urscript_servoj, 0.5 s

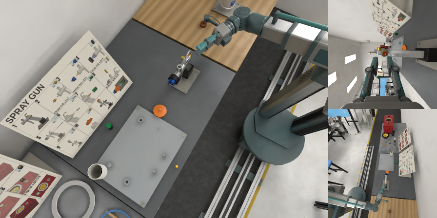R joints 99 75 69 69 90 -78 161, 169 -653 174, 93 -36 -5, -7 -5 -100, 23. Torso joints 655. Base. Camera 653 -533 856, -27 -16 -95, -51 86 0
servoj([1.7329, 1.3109, 0.069, 0.069, 1.5758, -1.3568, 2.8101])
rq_move(195)
set_torso([0.655])
set_base([0.000, 0.000, 0.0000])

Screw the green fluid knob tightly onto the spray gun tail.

servoj([1.6544, 1.5250, 0.063, 0.064, 1.1679, -1.5648, 2.5619])
rq_move(166)
set_base([0.000, 0.000, -0.0001])
